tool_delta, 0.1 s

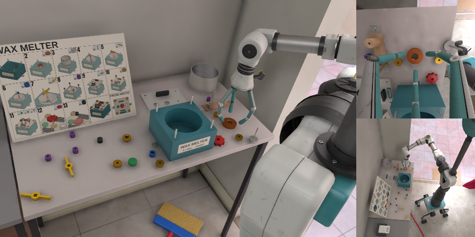R 295 712 899, 0 100 0, -7 0 -100, 66, tips 0 -40 200, 34 20 200, -34 20 200. Base. Camera 753, 8 64 77, 99 -13 0

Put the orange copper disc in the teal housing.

R501499514500500500501t500500500i500500500m500500500 B500500500
